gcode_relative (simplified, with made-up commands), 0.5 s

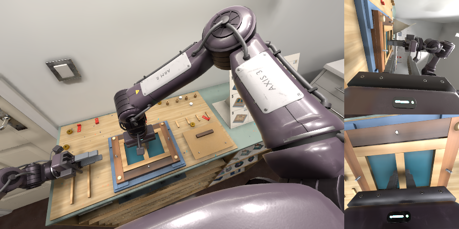R 430 -6 60, 0 0 -100, 0 100 0, 19. L 427 166 116, 1 -100 0, 0 0 100, 30. Base. Camera 127 -24 637, 58 -22 -78, -35 -94 0

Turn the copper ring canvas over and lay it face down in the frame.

T1 G91 G1 X-1.0 Y1.1 Z-7.6 A0.0 B0.0 C0.0 S32.4
